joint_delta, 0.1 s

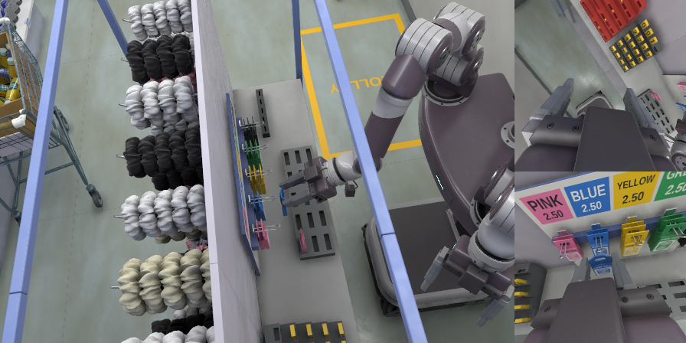R joints -40 24 30 101 55 -42 -24, 530 44 216, 86 0 -50, 1 -100 0, 41. L joints 45 -13 -7 130 0 46 1, 272 397 391, 28 27 -92, 71 -71 0, 94. Torso joints 638. Base. Camera 551 585 1246, 4 -51 -86, -99 12 -12

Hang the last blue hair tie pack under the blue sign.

R501499501501497500502499 L500500500500500500499500 B500500500
